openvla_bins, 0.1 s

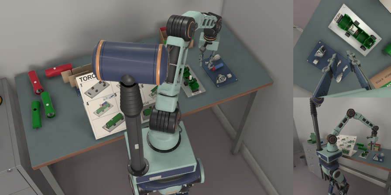R 315 -187 1715, 2 61 79, -97 -19 17, 30. Base. Camera 1355, -3 -62 -79

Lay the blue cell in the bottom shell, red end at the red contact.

143 120 135 128 147 153 56 128 128 128
